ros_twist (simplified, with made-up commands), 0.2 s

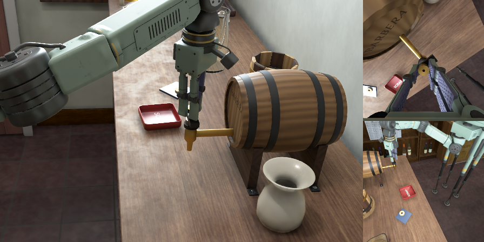R 787 -149 171, 0 0 -100, -84 -54 0, 24. Camera 387 -866 637, 39 76 -52, 90 -43 6

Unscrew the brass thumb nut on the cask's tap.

twist: {linear: {x: -0.002, y: 0.000, z: 0.000}, angular: {x: 0.00, y: 0.01, z: 1.86}}
gripper: {position: 0.018}
